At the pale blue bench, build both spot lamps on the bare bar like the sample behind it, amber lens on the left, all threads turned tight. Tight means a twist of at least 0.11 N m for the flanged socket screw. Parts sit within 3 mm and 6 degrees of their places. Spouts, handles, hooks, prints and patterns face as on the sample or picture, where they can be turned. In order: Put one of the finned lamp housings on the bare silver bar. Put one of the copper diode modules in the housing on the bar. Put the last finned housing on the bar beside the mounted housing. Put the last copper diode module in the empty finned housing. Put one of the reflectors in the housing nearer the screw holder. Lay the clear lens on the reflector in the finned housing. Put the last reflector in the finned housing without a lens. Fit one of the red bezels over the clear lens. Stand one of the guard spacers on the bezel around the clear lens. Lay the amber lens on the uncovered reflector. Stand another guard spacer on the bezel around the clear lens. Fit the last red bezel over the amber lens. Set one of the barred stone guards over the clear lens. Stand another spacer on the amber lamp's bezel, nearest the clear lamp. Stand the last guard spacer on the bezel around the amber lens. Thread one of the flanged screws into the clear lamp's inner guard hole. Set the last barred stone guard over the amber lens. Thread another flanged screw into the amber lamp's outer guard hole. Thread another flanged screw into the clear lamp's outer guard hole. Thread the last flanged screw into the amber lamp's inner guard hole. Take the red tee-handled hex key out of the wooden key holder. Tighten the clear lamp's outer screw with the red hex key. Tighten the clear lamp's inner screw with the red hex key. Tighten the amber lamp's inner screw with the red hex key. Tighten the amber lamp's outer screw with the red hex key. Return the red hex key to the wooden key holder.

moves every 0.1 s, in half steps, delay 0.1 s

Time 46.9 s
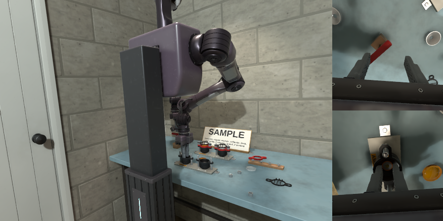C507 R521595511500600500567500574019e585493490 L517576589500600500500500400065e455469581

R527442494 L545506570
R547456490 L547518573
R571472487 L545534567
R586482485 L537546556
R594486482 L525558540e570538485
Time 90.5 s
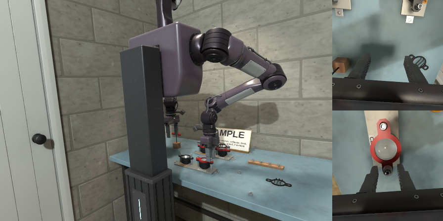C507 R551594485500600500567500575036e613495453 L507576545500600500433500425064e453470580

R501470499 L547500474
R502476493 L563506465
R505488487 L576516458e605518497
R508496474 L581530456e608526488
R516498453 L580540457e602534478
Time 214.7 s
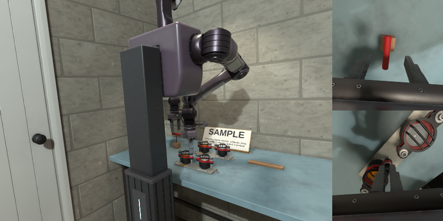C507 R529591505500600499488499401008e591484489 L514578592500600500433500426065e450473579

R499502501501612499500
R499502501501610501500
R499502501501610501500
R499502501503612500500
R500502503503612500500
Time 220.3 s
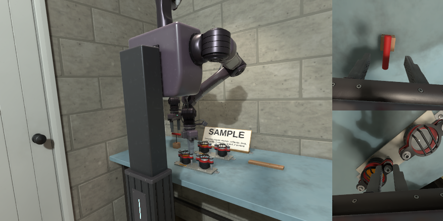C507 R529591505500600500544500410020e586474494 L514579592500600500433500426065e450473579

R500500497499436499500
hold
hold
hold
hold
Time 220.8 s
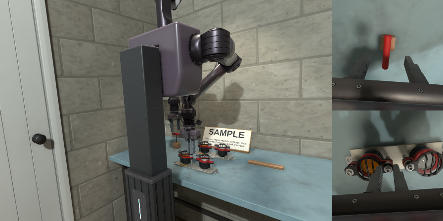C507 R529591505500600500575499433020e584472496 L513579592500600500433500426065e450473579

hold
R500498497501504501487
R500498497501514501500
R500500497500552500500
R500500497500590500500
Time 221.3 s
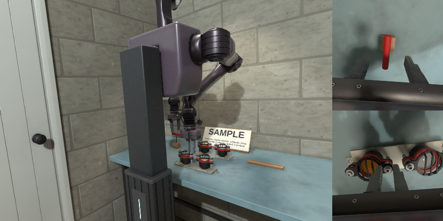C507 R529591505500600500567500426017e585474495 L514579592500600500433500426065e450473579

R500500497501606499500
R500500500501608499500
R500500500500610500500
R500500500500610500500
R500500500501610499500
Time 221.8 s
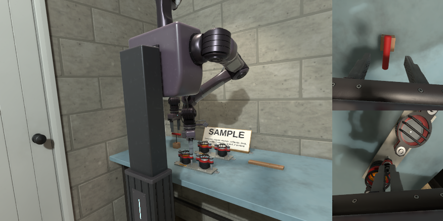C507 R529591505500600499473499404008e591485488 L514578592500600500433500426065e450473579

R500500500503610500500
R500500500503610500500
R500500500501610499500
R501500501501610499500
R501500501501608499500e502526482
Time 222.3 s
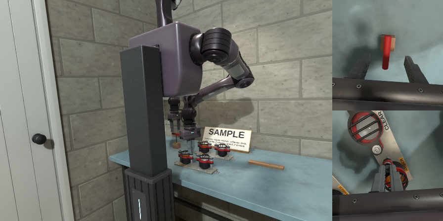C507 R529591504501600499403500475008e593496481 L514578592500600500433500426065e450473579

R501500501501608499500e502510493
R501500501501610499500e501498501
R501500501501610499500e500500500
R501500501501610499500e500496503
R503500500501610499500e500496503
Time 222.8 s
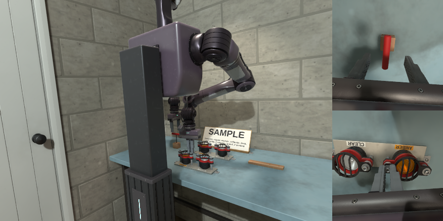C507 R529591504500600499429501570008e593497480 L514578592500600500433500426065e450473579

R503500500501610499500e500496503
R503500500501610499500e500496503
R503500500501610499500e501500499
R503500500500610497500e499504499
R503500500500610497500e499504499
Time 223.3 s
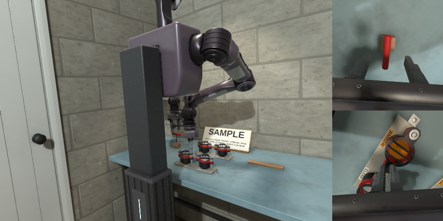C507 R529591505499600499525501597008e594497480 L514578592500600500433500426065e450473579

R503500500501610499500e500496503
R501500499501608499500e501502499
R501500499501608499500e500500500
R501500499500602500500e500502497
R501500499500564500500
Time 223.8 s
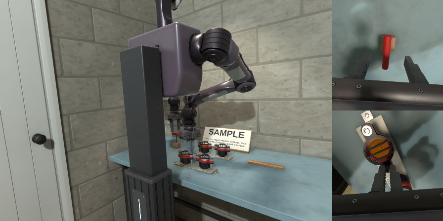C507 R529591505500600499596501528008e594498479 L514578592500600500433500426065e450473579

hold
hold
R501500499501500499500
hold
hold
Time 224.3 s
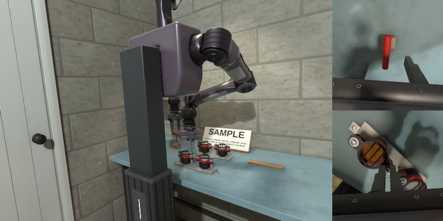C507 R529591505500600500600500509008e594498479 L514579592500600500433500426065e450473579

R501500499500496500512
R501500499500484500500
R501500499500448500500
R501500499500410500500
R500500497500394500500e494464527
